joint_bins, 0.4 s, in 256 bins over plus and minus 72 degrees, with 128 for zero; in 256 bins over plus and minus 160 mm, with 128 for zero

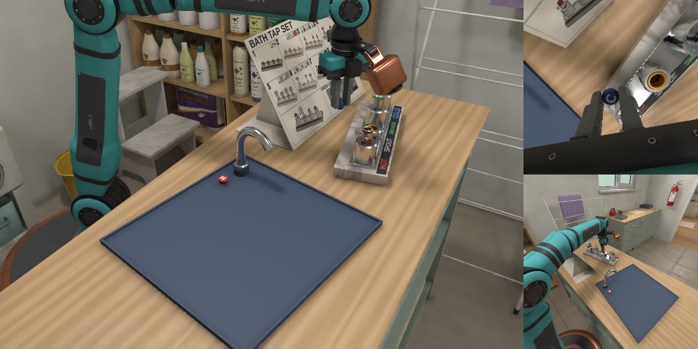R joints 6 7 87 0 86 56, 729 -67 152, 0 0 -100, 88 47 0, 21. Base. Camera 567 -1078 652, -2 82 -58, 100 2 -1

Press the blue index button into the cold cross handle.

115 140 108 128 136 155 0 128 128 128
